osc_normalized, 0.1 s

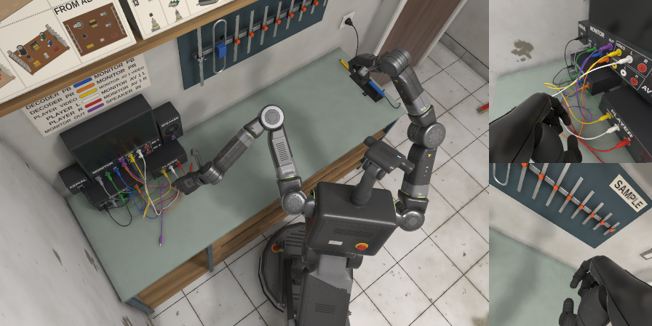R 501 58 529, 0 0 -100, 87 50 0, 8, tips 18 31 106, 18 64 108, 7 43 74, -10 40 66, -22 39 60. L 162 675 161, 46 21 -86, 61 -78 13, 7, tips 18 -31 106, 18 -63 108, 6 -43 74, -10 -40 66, -22 -39 60. Base. Camera -452 435 1604, 45 -1 -89, 11 -99 6

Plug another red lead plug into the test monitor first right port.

[0.000, 0.000, 0.000, 0.000, 0.000, 0.000, 0.83, 0.000, 0.000, 0.000, 0.000, 0.000, 0.000, 0.000, 0.000, 0.000, 0.000, 0.000, 0.000, 0.000, 0.000, 0.000, 0.104, -0.013, -0.103, 0.032, 0.019, -0.056, 0.85, 0.000, 0.000, 0.000, 0.000, 0.000, 0.000, 0.000, 0.000, 0.000, 0.000, 0.000, 0.000, 0.000, 0.000, 0.000, 0.000, 0.000, 0.000]
